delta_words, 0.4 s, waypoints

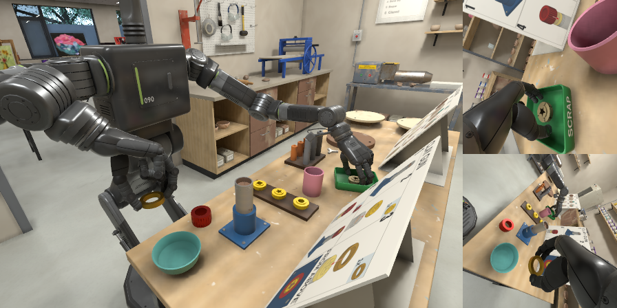R -155 244 352, 20 95 -23, 76 0 65, 38, tips 15 20 125, 24 73 126, 7 72 125, -10 43 56, -22 42 51. L 403 419 678, 30 95 8, -26 0 96, 57, tips 15 -11 125, 24 -83 125, 6 -83 125, -10 -40 63, -22 -40 57. Base. Camera 1247, -2 42 91, 100 4 0

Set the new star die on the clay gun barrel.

R right 0 close 14t502512498i499494498m500494499r500500500l500500500 L left 8 up 48 near 2 open 1t500500500i500499500m500499500r500499503l500500502 B500500500
